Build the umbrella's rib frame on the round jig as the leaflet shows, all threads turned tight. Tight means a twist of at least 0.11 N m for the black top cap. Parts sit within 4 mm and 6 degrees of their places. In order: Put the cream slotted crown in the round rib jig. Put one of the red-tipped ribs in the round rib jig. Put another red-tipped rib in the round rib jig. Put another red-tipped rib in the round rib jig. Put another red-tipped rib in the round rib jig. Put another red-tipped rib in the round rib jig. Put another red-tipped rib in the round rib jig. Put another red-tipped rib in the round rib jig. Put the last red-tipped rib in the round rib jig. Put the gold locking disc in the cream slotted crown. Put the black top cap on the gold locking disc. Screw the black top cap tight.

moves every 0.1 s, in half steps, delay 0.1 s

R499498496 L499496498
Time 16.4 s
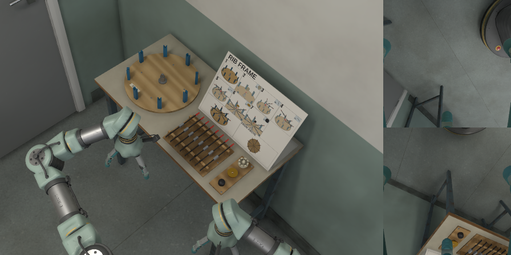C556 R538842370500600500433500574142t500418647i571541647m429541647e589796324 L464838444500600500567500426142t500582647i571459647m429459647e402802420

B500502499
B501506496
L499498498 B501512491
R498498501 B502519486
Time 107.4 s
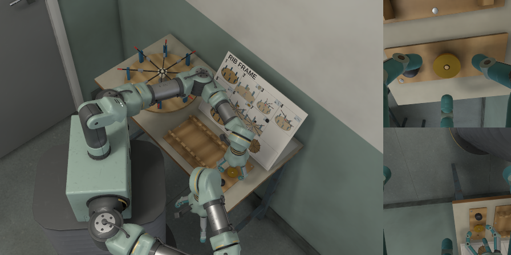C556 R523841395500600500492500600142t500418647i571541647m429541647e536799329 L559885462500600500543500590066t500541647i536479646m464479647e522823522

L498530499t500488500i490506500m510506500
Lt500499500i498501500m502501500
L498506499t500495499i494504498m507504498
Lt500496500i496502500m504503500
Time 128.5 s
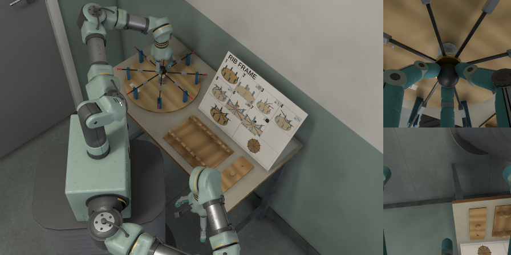C556 R523841396500600500492500600142t500418647i571541647m429541647e536799329 L486872581500600500600500502022t500520645i516491645m484491645e422787563

L498498499500612500500
L498500499500612500500
L499500498500614500500
L499498498500614500500
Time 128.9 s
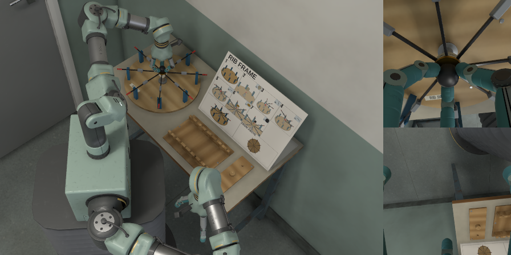C556 R523841396500600500492500600142t500418647i571541647m429541647e536799329 L486872581500600500580500440022t500520646i517491645m484491645e423785563

L499498498500614500500
L499498498500612500500
L499498498501612498500
L499498498501612498500
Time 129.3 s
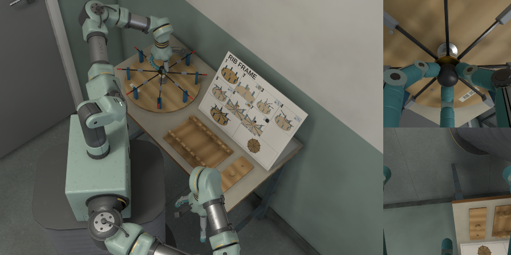C556 R523841396500600500492500600142t500418647i571541647m429541647e536799329 L486872581500600500527500404022t500520645i517491645m484491645e424783563

L499500498500614500500
L499498498500610500500
L499498498500600500500
L499498498500586500500
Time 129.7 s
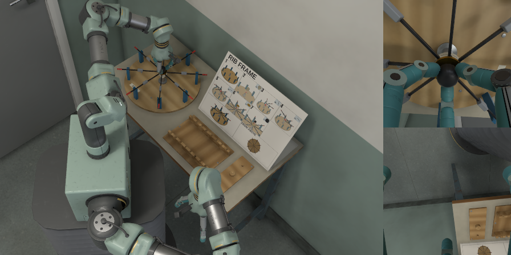C556 R523841396500600500492500600142t500418647i571541647m429541647e536799329 L486872581500600500464500407022t500520645i517491645m484491645e425782563

L499498498500566500500
L499498498500544500500
L499498498500524500500
hold
